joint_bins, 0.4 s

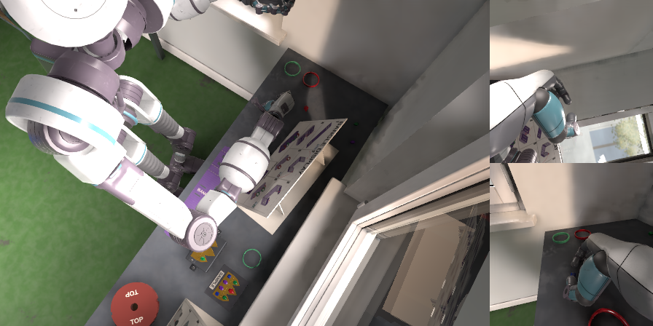R joints 51 17 -84 94 50 -36 37, 421 282 5, -41 38 -83, 69 73 0, 12, tips 24 35 134, 26 81 136, 8 54 93. L joints -22 12 42 136 116 -43 39, 377 366 432, 44 -83 34, -90 -42 13, 12, tips 24 -36 133, 26 -81 135, 9 -54 93. Torso joints 548. Camera 513 -391 1420, -9 26 -96, 96 29 -1

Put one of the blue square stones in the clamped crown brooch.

127 128 127 126 128 130 126 26 128 128 128 127 128 127 128 128 128 128 128 128 128 128 128 128 25 128 128 128 128 128 128 128 128 128 128
